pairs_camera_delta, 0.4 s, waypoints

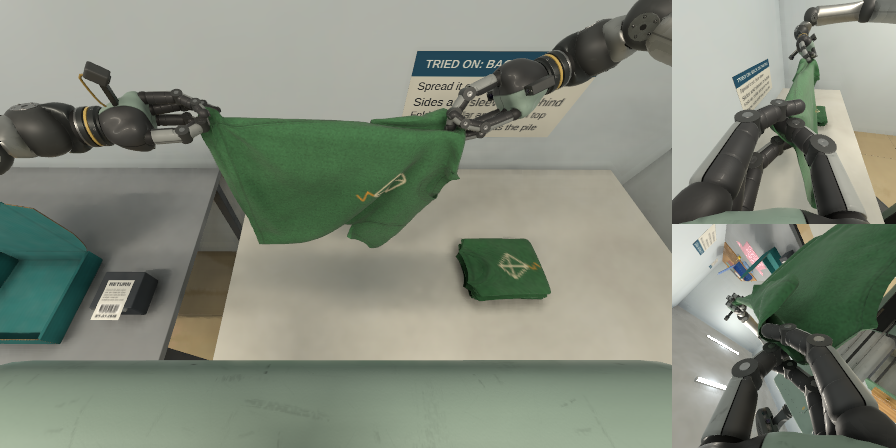R 200 -176 472, -89 42 19, 46 82 35, 0, tips 0 6 141, 23 -14 139, 0 17 152, -23 -14 139. L -218 -178 462, 96 -16 22, 24 89 -39, 0, tips 0 -5 142, 23 13 139, 0 -17 152, -23 13 140. Base. Head 0 57. Camera 846, 0 -54 -84

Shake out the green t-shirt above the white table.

R: position x=-3 y=-24 z=+50 rotation rx=+3.1 ry=+3.9 rz=+11.0 grip=+1 thumb thumb_x=+0 thumb_y=+16 thumb_z=-13 index index_x=+0 index_y=+0 index_z=+0 middle middle_x=+0 middle_y=-33 middle_z=-15 ring ring_x=+0 ring_y=+0 ring_z=+0 | L: position x=-6 y=-37 z=+35 rotation rx=-0.7 ry=-3.6 rz=-5.8 thumb thumb_x=+0 thumb_y=-18 thumb_z=-14 index index_x=+0 index_y=+0 index_z=+0 middle middle_x=+0 middle_y=+32 middle_z=-15 ring ring_x=+0 ring_y=+1 ring_z=+0
